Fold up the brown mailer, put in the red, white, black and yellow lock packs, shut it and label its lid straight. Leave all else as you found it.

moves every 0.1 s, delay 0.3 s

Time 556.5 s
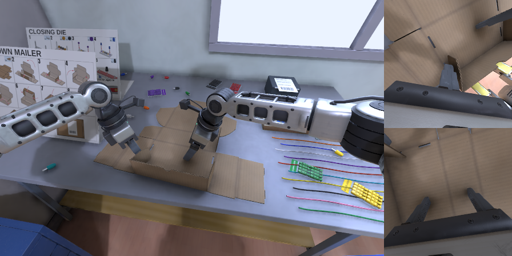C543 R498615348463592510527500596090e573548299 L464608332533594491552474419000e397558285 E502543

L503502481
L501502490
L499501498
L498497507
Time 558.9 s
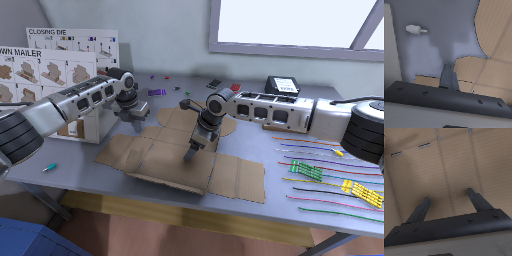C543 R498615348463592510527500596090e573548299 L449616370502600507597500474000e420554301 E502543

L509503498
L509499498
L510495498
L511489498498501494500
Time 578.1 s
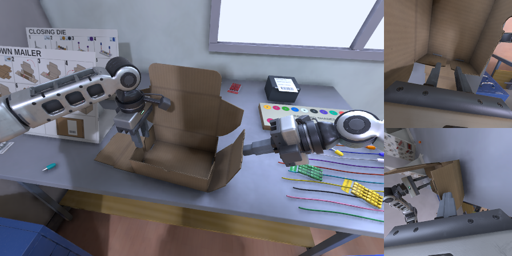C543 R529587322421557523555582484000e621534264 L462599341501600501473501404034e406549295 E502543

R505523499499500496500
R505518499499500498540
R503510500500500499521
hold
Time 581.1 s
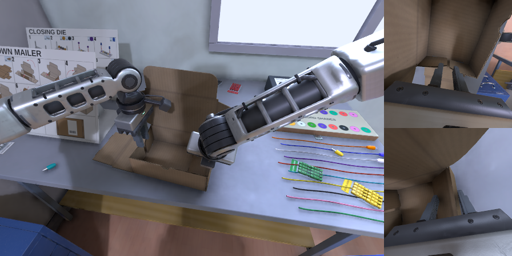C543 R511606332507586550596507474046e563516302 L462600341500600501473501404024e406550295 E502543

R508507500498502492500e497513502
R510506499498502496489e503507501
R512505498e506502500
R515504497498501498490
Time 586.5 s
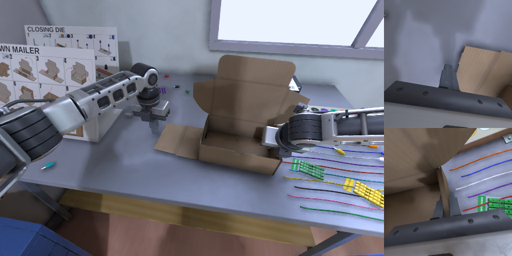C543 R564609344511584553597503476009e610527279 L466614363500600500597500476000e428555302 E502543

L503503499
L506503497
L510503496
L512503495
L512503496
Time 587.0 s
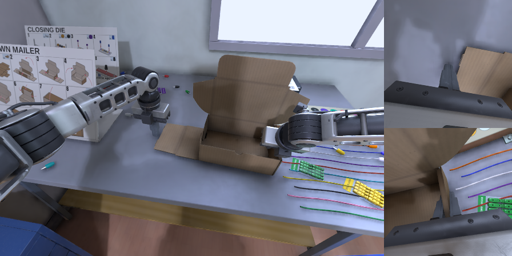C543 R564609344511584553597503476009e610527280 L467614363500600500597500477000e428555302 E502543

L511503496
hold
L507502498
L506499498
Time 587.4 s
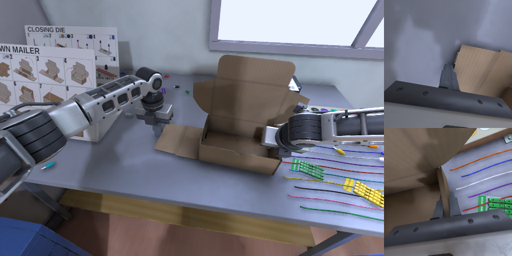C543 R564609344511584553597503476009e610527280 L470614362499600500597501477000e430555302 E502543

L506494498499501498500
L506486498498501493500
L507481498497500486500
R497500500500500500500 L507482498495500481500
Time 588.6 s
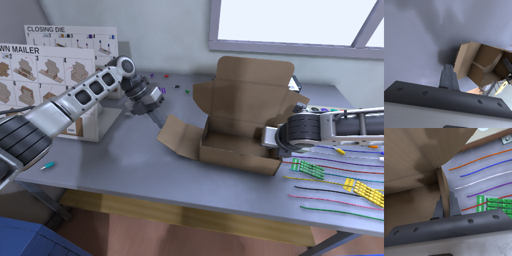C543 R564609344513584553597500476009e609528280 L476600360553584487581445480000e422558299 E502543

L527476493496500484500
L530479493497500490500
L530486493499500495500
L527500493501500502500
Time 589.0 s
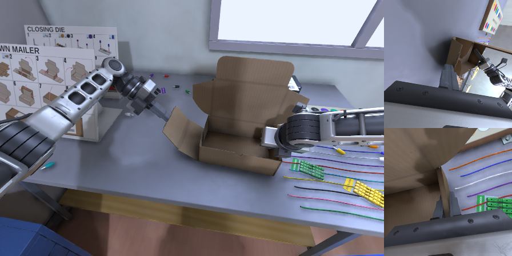C543 R564609344513584553597500476009e609528280 L485591358576562481560422485000e424560299 E502543

L522515494502500507510
L511525497502500508507
L500528500501500507526
L494525502501500505500
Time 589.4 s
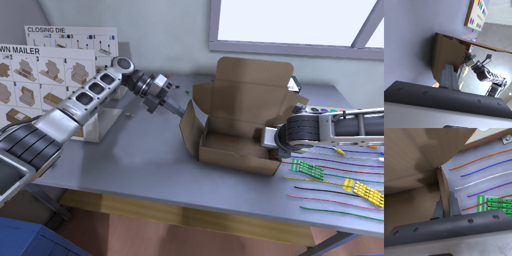C543 R564609344513584553597500476009e609528280 L497587355578559481558420486000e427562299 E502543

L494519501501500503540
L497511501500500501523
hold
hold
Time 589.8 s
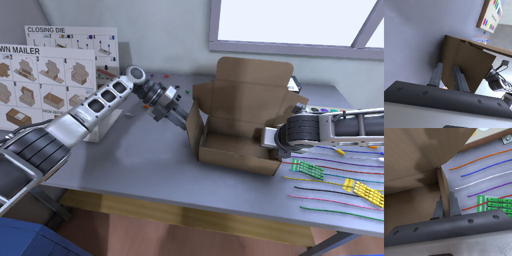C543 R564609344513584553597500476009e609528280 L497598355573566482565425484049e429564298 E502543

hold
hold
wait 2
L501500499
hold
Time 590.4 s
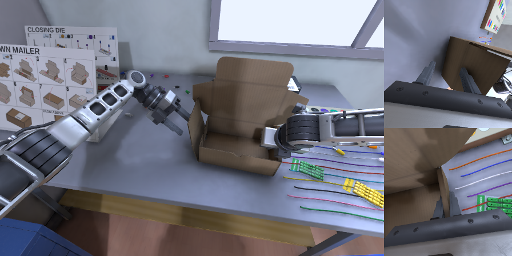C543 R564609344513584553597500476009e609528280 L496600355572567482565425484060e429564298 E502543

hold
L500500500
hold
L501500499500500500509
L507501497
L514501495
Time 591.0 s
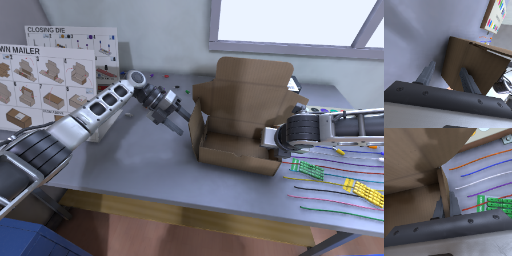C543 R564609344513584553597500476009e609528280 L497600355572567482565425484060e429564298 E502543

L521497494
L525493493500500500503
L526490493501499501500
L529488492502500501500
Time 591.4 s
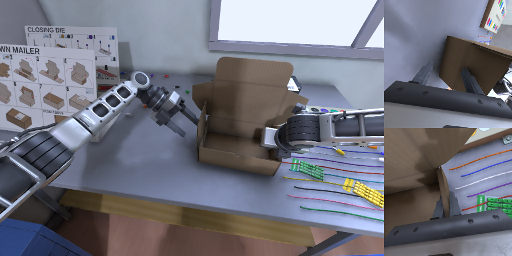C543 R564609344513584553597500476009e609528280 L502600353572567482565425485068e431565298 E502543

L529492493506499504500
L524499495511497510497e501495503
L513503499513496513500
L506504501514496514494
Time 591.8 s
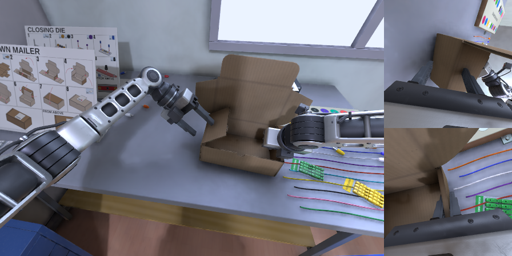C543 R565609344512584553597501476009e610528279 L512596351570570486568429483071e434565299 E502543

L502506502514495514500
L502505502515496514495
L502507502515496514500
L502508503515495513496
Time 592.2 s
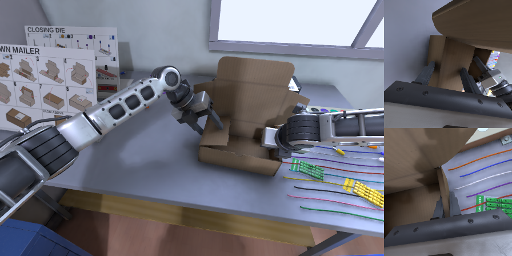C543 R565609344514584552597500475009e609528280 L515597351554584506582449475061e432562300 E502543

L502511504515495513500
L502514505515496513496
L500516506515496512500
L499518507515496512495
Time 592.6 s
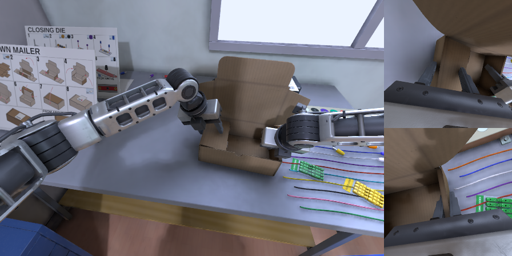C543 R565609344514584552597500475009e609528280 L516600352534589529593473473054e434560302 E502543

L496518508513495514500
L495518508510495515493
L492514507507496513494
L494512505503497510493
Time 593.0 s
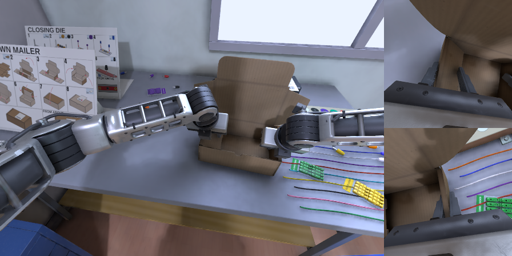C543 R565609344514584552597500475009e609528280 L515605354514585550597498476046e440560302 E503543

L494508504501498506500
L494505503500499502490
L492504503500499501490
L490503503500498502490
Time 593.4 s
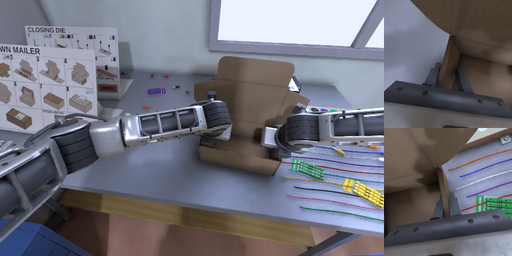C543 R565609344514584552597500475009e609528280 L513608356500583556597514480038e444560302 E503543

L491503503500498503490
L491503504500498503490
L492503504500498503490
L493504503500498504490e502496502
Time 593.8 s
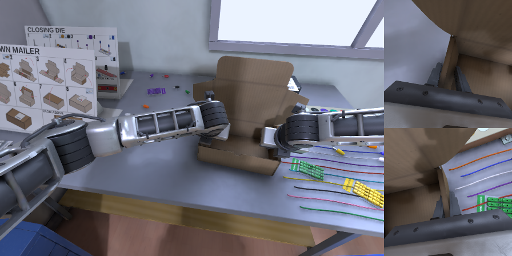C543 R564609344513584553597500475009e609528280 L511608356502583556597512480030e442560302 E502543

L494507503500498504490
L494510503500498504490
L494514503499497504490
L494518502499497505490
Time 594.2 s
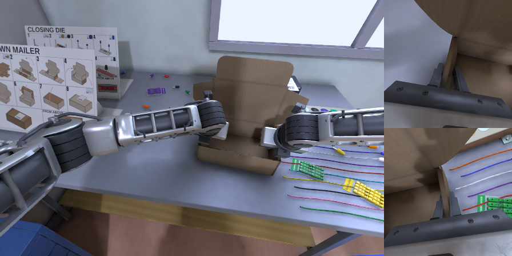C543 R564609344513584553597500475009e609528280 L511608357503582557597511479024e441559302 E502543

L495521502499498505490
L495523502499498504490
L495524502499497504500
L494525502
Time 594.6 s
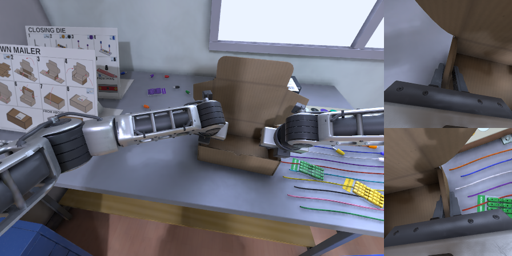C543 R564609345514584553597500475009e609528281 L511608357503582557597511479022e441560303 E502543

L495527502
L495529502499497505508
hold
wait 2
L496522502
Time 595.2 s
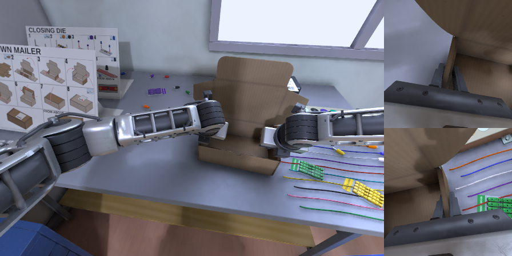C543 R564609345514584553597500475009e609528281 L511609357502583556597512479025e442560303 E503543

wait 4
L496521502500498503510
L496521502500498503505
hold
hold
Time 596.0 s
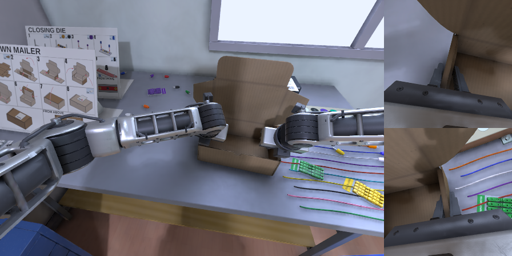C543 R564609345514584553597500475009e609528281 L511609357501583556597512479025e442560303 E502543

L498514503
L498508504
L499503504502499501500
L500497505
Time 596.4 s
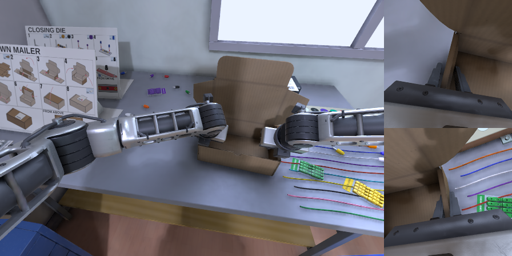C543 R564609344514584553597500475009e609528281 L510611357500584555597514479030e443560302 E502543

L500495505502500500500
hold
hold
hold
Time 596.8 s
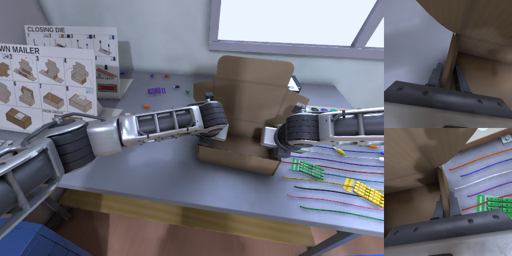C543 R564609344513584553597500476009e609528280 L510609357499583555597515479030e443559302 E502543

L499500500500500500470
hold
hold
L500502500
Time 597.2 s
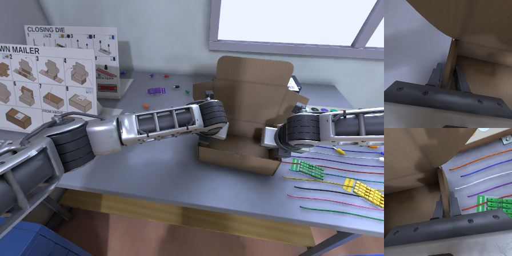C543 R564609344513584553597500476009e609528280 L510609358500583556597514479030e443559302 E502543

L499503501
L497503501501498503500
L496502501501498503500
hold
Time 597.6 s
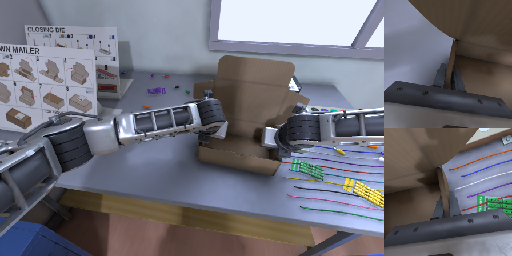C543 R564609344513584553597500476009e609528280 L510608358503583555597512478015e441559302 E502543

hold
L497505502501498504505e506496499
L497508501
L497510501501497504500
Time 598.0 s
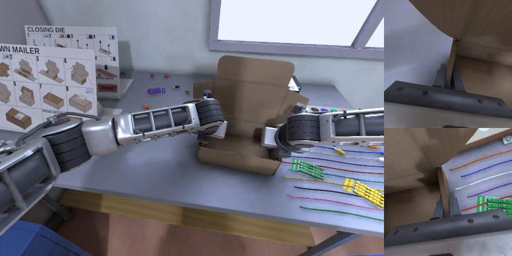C543 R564609344513584553597500476009e609528280 L510608358503583555597511478014e441560302 E502543

L497511501501497503507
L496514501
L497516501
L497518501
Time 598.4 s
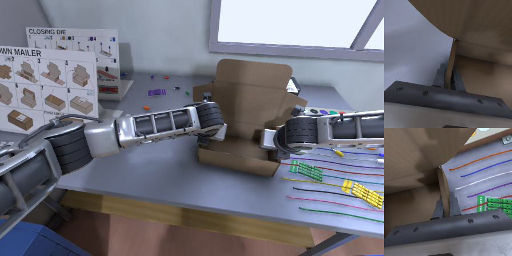C543 R564611344513584553597500476009e609529280 L510610358502583555597512479016e442561302 E502543

L497520501
L497521501
L496522501
L496522500
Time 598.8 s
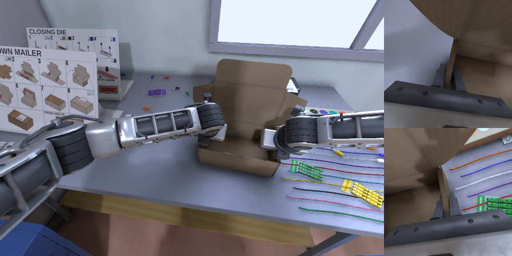C543 R564611344513584553597500476009e609529281 L510611358502583556597512479017e442561302 E502543

hold
hold
hold
L497519500500498503510
L498519500500498503506
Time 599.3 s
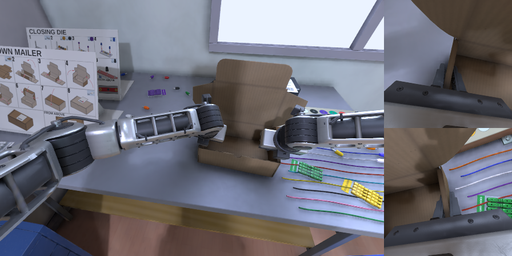C543 R564611344513584553597500476009e609529281 L510611358502583556597512478017e442561302 E502543

L498519499
L500516500
L500516500
hold
hold
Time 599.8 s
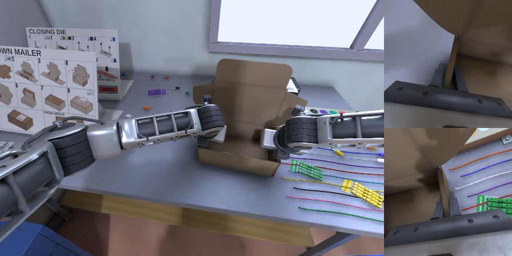C543 R564611344513584553597500476009e609529281 L510612358500584555597513479023e443561302 E502543

hold
L500515501503499501500
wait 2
R500500501500499500521 L501507500503499501504
R499499500 L502498499503499501506
R499494496 L503484492503499500500
R498486490 L503469484
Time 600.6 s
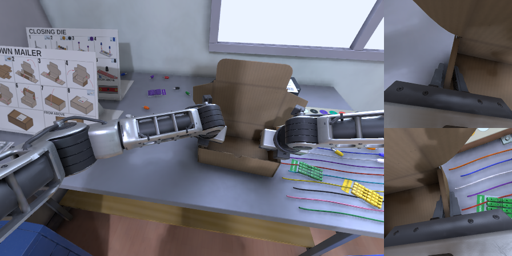C543 R564611344513584553597500476009e609529280 L510613358500584554597514479023e443561302 E502543

R496472482 L501457477e492484506
R496462476499500500504 L497456471501499500500
R504462471497496499500 L479464473501495500500
R515469469494490498510e523484463 L461475477502491500500
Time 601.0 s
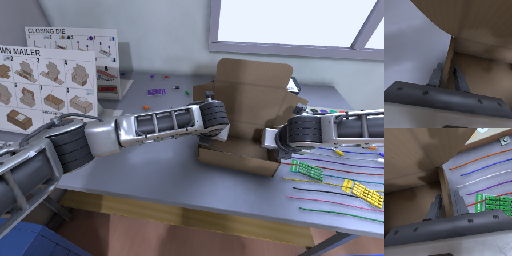C543 R563606341513584553597500476030e611526277 L511603353499583556597514479029e441557303 E502543

R531484472490482497500 L448487483502488500500
R544500476486476496510 L443494487502486500500
R551507477484474495500 L441498489502486501500e458500487
R551507477485473495510 L440498490502486501500e457497484
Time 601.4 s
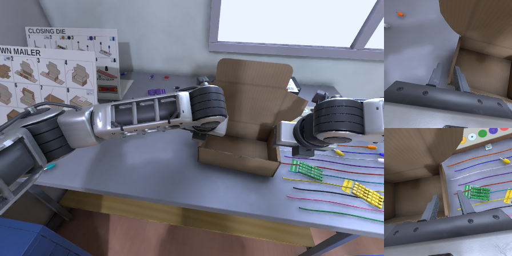C543 R567591328509587549599497487044e621520261 L499589341495582558598514488029e429555302 E502543

R552507476485472495500e510519462 L438499491502485500500e456497480
R556507475483471495509 L436499494502484500500e456497476
R557507475483471495500 L435500497503484500500e457495473
R553505477485472495503 L434500499503484500500e459493470
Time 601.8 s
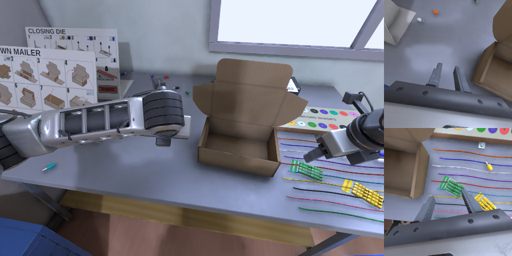C543 R589593318499595530596492527064e629527241 L474588337483579558599514509029e410555295 E502543

R543504481488477496500 L434500501503483500500e462491468
R529503487491484497500 L435500502503483500500e466489467
R516502493495491497500 L435500502503483500500e470488467
R506501498 L435500502503483500500e474487468
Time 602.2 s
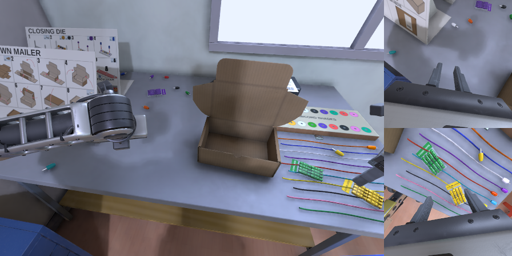C543 R612595308497600506577498564076e629530234 L445587335470577556593513533029e391551282 E502543

L435500502503484500500
L435500502503484500500
L435500502503483500500
L435501501503483500500
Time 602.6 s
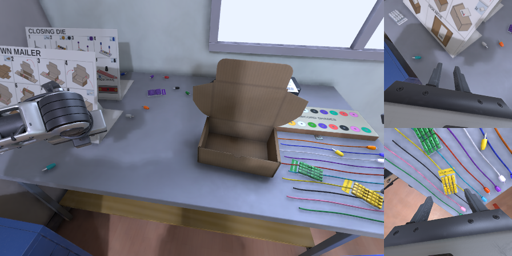C543 R618596305499600500569500573076e629530235 L417587336456575550582510557029e379546267 E502543

L436500501503484500500
L436500501503484500506
L436501503503484500500
L437504504503484500518
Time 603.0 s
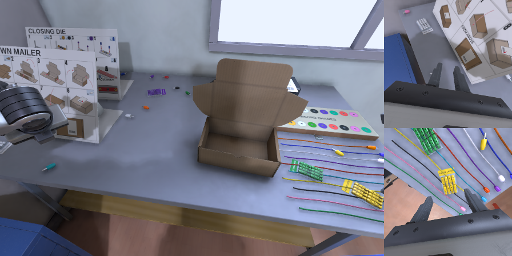C543 R618596305500600500569500572076e629530235 L388587337445573541565507576029e374541257 E502543

L439507508503486500500
L440511513502488500522e504503512
L444515518502490500500
L449516521502491501508
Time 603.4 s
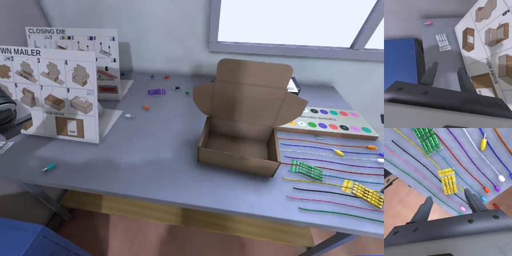C543 R618596305500600500569500572076e629530235 L360588339437572529545503589053e373540254 E502543

L460514517501494501500
L474510512501496500500
L487505507
L497502504
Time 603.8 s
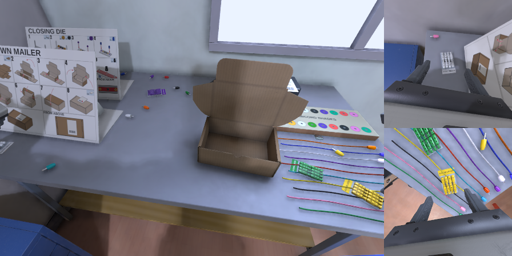C543 R618596305500600500569500572076e629530235 L336595346433571521531501595083e377544264 E502543

L500500502
L501500501
hold
hold
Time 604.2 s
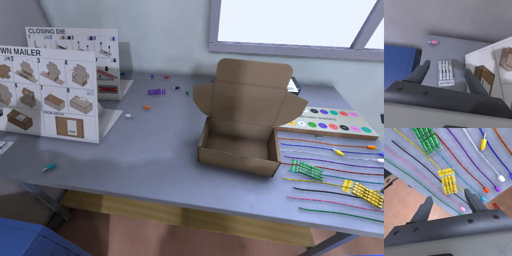C543 R618596305500600500569500572076e629530235 L331596348432571520528500596083e379546267 E502543

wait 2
L500501501
hold
L500500500
hold
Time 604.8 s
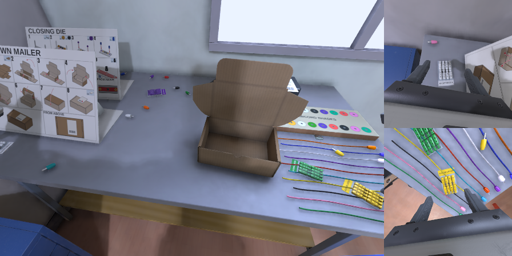C543 R618596305500600500569500572076e629530235 L331597348432571520528500596083e379546267 E502543

R500501500 L499502500
R501507500 L498508501
R502515500 L496515501
R503526499 L494521501
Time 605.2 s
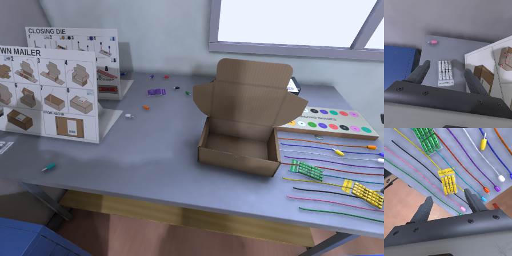C543 R618596305500600500569500572076e629530235 L331597348432571520528500596083e379546267 E502543

R503533499 L494524501
R502532499 L495525501
R501526500 L496524501
R501519500 L498520500
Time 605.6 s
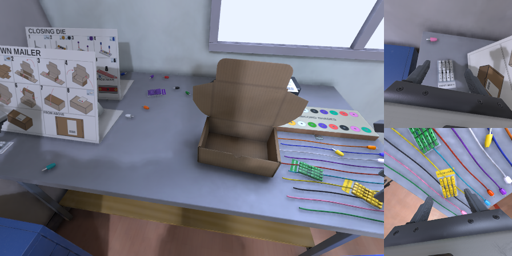C543 R619607305500600500569500572076e629530237 L329605349432571520528500596083e381549269 E502543

R500513500500500500460 L500514500500500500460
R500507500500500500460 L500507500500500500460
R500502500500500500460 L500502500500500500460
R500500500500500500466 L499501498500500500490
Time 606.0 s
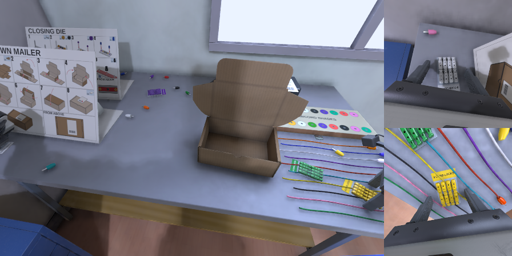C543 R619616305500600500569500572072e629531240 L327614349432571520528500596067e384553272 E502543

L499501499500500500490
L499501500499500500490
L499501499499499500490
R500501500500500500495 L500501500500499500490
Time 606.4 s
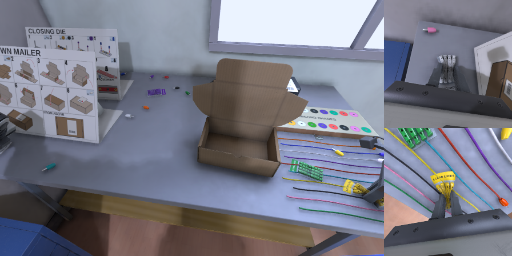C543 R619616305500600500569500572013e629531240 L328614349432571521529499596034e384553272 E503543

R500501500500500500504 L500501500500500500490
L500501500500500500493
hold
hold
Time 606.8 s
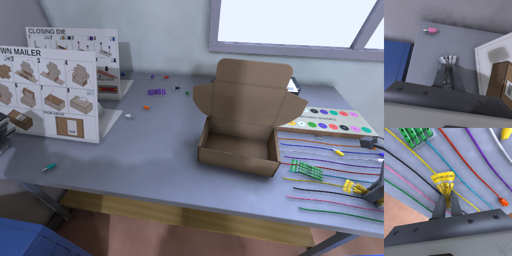C543 R619616305500600500569500572013e629531240 L327614349432571520528500596015e384553272 E502543

R500498500 L500500500
R500489500 L500492500
R500477500 L500481501
R500461501 L499464501
